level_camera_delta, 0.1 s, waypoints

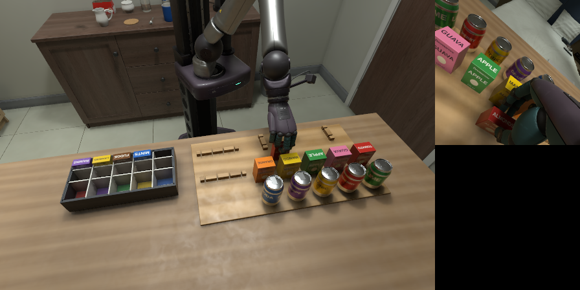R 187 549 495, 0 100 0, 17 0 -99, 22, tips 15 24 124, 24 62 126, 6 62 126, -10 40 66, -21 39 60. Base. Camera 623, -2 74 67, 100 3 0

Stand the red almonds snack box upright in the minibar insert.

R501501501500501499484t501513497i499498499m500499498r500500497l501500497 B500500500
